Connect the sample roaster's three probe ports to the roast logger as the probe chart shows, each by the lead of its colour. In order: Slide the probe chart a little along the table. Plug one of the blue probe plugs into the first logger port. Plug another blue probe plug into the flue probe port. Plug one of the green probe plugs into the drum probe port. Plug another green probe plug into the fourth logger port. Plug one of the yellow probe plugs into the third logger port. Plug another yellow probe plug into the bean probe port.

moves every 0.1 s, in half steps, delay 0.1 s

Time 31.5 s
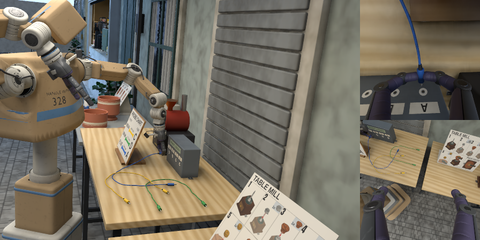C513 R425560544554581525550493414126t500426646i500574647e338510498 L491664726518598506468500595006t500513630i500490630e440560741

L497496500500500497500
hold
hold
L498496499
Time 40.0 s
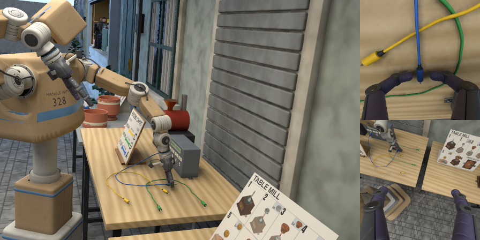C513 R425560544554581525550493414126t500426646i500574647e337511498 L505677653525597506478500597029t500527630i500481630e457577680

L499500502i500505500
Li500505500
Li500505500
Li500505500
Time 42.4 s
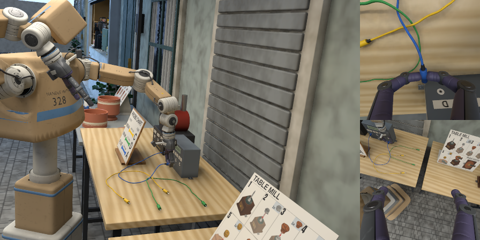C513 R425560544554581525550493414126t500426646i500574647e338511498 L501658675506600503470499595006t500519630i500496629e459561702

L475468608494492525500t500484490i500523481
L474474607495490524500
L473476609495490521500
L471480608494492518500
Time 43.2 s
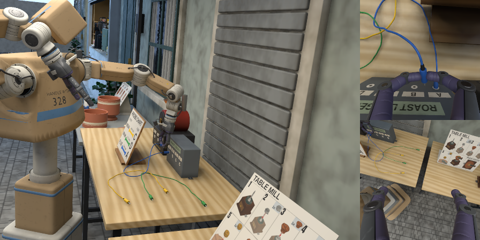C513 R426560544554581525550493414126t500426646i500574647e338511498 L489651719480598494460497592006t500519630i500496630e453558722

L461516601501498498500t500493496
L463524599503500492500
L468530598506500485500
L476532591509504474500t500491496i500512492e437496580
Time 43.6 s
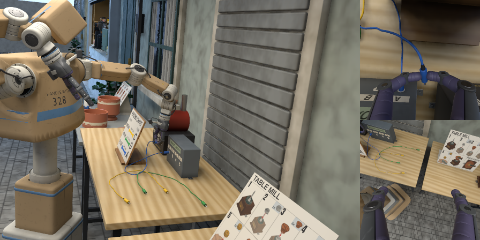C513 R426560544554581525550493414126t500426646i500574647e338511498 L482656740485599496459498591006t500519630i500496630e445560735

L478532588511508468500t500490494i500515490
L484524573512510464500t500488493i500517488
L492516559513510462500t500487492i500519486
L495510541509508467500t500485491i500521483
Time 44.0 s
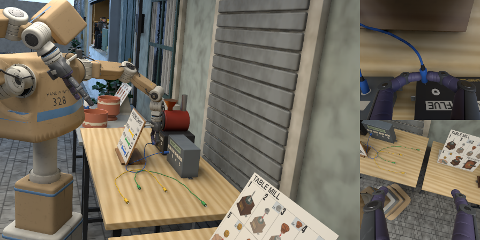C513 R425560544554581525550493414126t500426646i500574647e338511498 L479663757509600504465499594006t500519629i500496630e429560750

L496506529507506473500t500484490i500523481
L498500516505504484500t500485491i500521483
L499498509503504490500t500489494i500517488
Lt500492496i500513492
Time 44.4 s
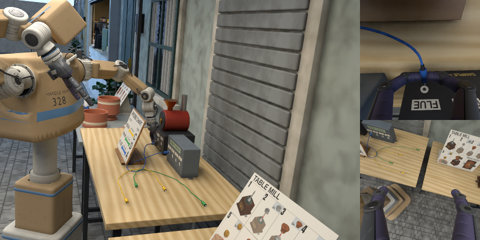C513 R426560544554581525550493414126t500426646i500574647e338511498 L480664762522597507469500595006t500518629i500496630e421560755

L497496500500500497500t500493497i500511493
hold
hold
hold
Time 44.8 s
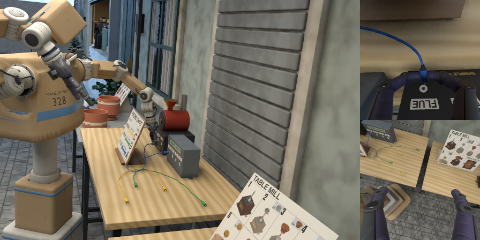C513 R426560544554581525550493414126t500426646i500574647e338511498 L480664762523597507469500595006t500519630i500496630e421560755

hold
L498496496
L498496493
hold
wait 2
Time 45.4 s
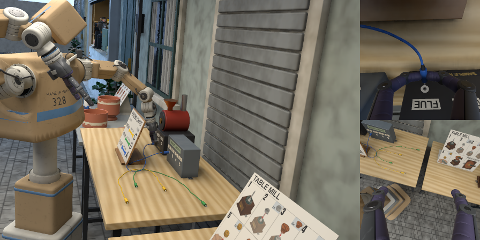C513 R426560544554581525550493414126t500426646i500574647e338511498 L480664761523597507469500595006t500519630i500496630e421560755

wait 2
L498496499500502500500
L500496500500506500500
L502496501500510500500
L502496501500510500500
L503494502500508500500
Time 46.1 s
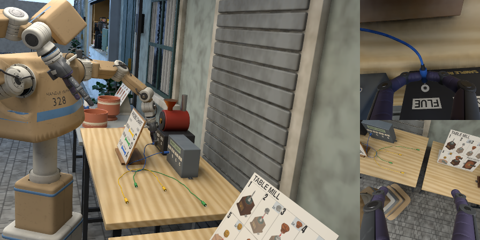C513 R426560544554581525550493414126t500426646i500574647e338511498 L480664762523597506474501597006t500519630i500496630e421560755

L505494504
L506496502
L509496501
L510496503
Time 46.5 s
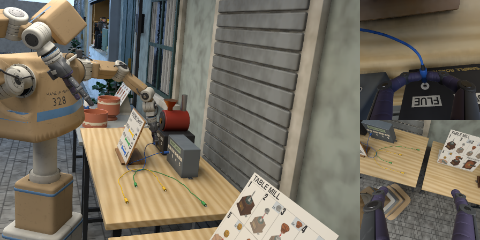C513 R426560544554581525550493414126t500426646i500574647e338511498 L482664763523597505476501597006t500519630i500496630e423560754

L509496501
L509496501
L510496503t500492496
L512494504t500490494i500514490
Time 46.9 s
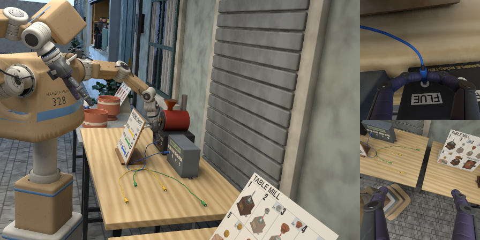C513 R425560544554581525550493414126t500426646i500574647e338511498 L484664763523597505476501597006t500519630i500496630e424561753

L510494503t500488493i500516488
Lt500487492i500519486
Lt500486492i500521484
Lt500484490i500523481
hold
L507496500
L509496501
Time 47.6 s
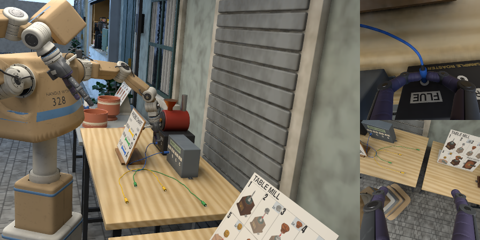C513 R425560544554581525550493414126t500426646i500574647e338510498 L484664763523597505476500597006t500518629i500496630e425561752

L510494503
L513494502
L515494503
L518494503
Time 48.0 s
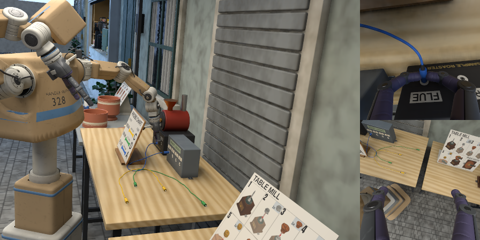C513 R425560544554581525550493414126t500426646i500574647e338510498 L485664764523597505476500597006t500518629i500496630e426561752

hold
hold
hold
hold
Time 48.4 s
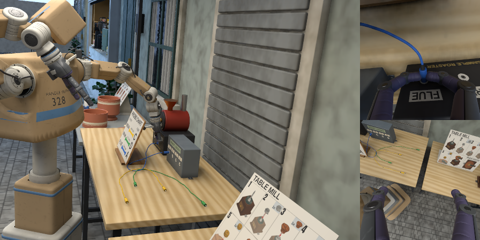C513 R425560544554581525550493414126t500426646i500574647e338510498 L486664764523597505475500597005t500518629i500496630e427561751

L501494498
L495494496
L494494495
hold
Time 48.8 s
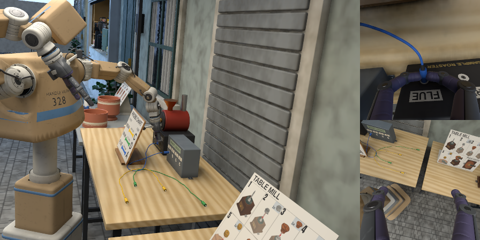C513 R426560544554581525550493414126t500426646i500574647e338510498 L486664764523597505476500597005t500518629i500496630e426561752

Lt500486492i500522483
Li500523482
Lt500485491i500523481
Li500523480
L497496498t500488494i500518486
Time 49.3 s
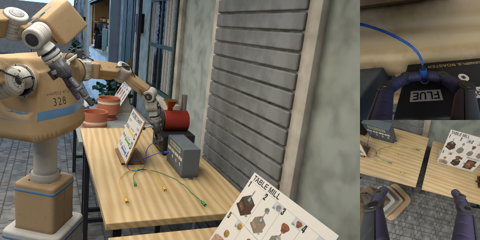C513 R426560544554581525550493414126t500426646i500574647e338511498 L486664764523597505476501597005t500519629i500496630e426561752

L498498499t500496498i500507496
L501498498t500501500i500499500
Lt500503500i500497500
L503498500t500505500i500495500
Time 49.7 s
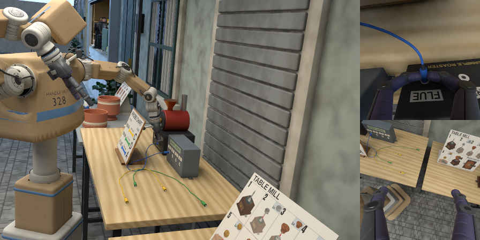C513 R425560544554581525550493414126t500426646i500574647e338511498 L486664764523597505476501597009t500521630i500495630e426561752

Lt500515499i500477499
L498496499t500520505i500474500
L494490498t500510502i500480500
L492486497t500499500
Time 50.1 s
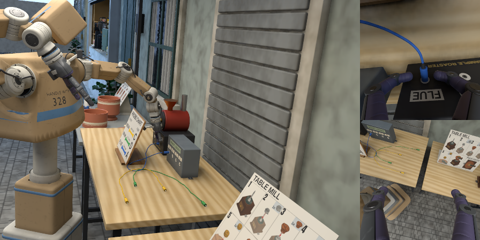C513 R426560544554581525550493414126t500426646i500574647e338511498 L486663764523597505476501597049t500538633i500472630e426561752

L491478496t500493498
L488468489500500503500
L488460476497498510500t500498499
L489460457497496518500t500499499
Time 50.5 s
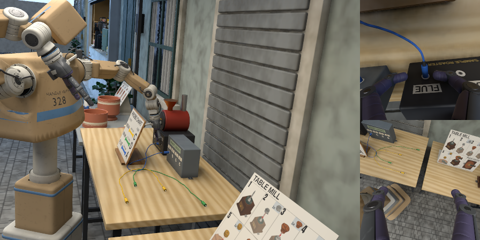C513 R425560544554581525550493414126t500426646i500574647e338511498 L484658761521598505475500597045t500531631i500469630e424559753

L495468435493496527500
L502478420492496534500
L508488407493498537500
L510492398493500537500
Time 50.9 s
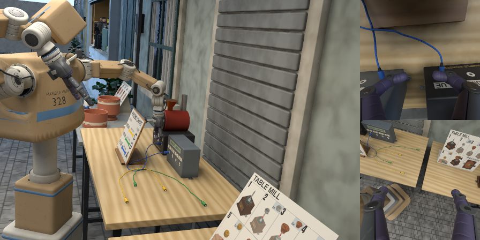C513 R426560544554581525550493414126t500426646i500574647e338511498 L484654746500600500473500596045t500531630i500469630e437557744

L509494395494504532500
L509494395494508528500
L509496395498514523500
L509498395499522519500
